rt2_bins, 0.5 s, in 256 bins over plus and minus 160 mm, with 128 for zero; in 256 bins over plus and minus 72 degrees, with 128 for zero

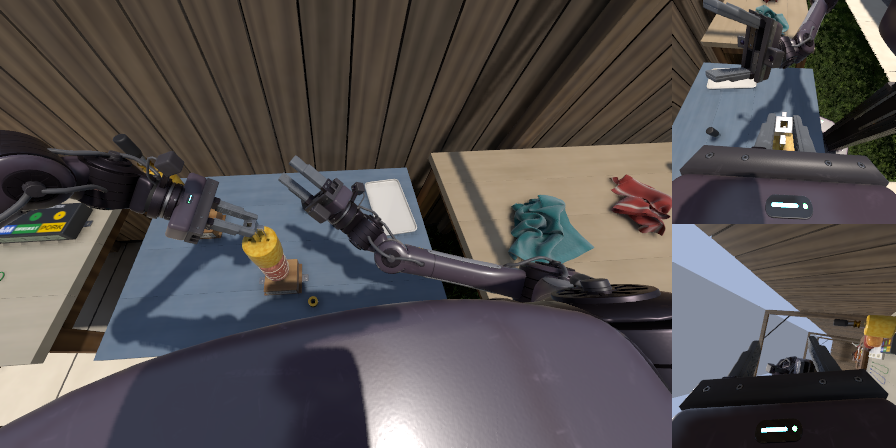R 451 17 405, 51 68 53, 34 42 -84, 68. L 373 115 359, -13 -77 -63, -99 17 -1, 23. Base. Camera 121 -12 740, 50 -10 -86, -19 -98 0

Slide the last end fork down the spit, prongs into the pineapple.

0 128 128 128 128 128 128 97 128 128 112 128 128 128 255 128 128 128
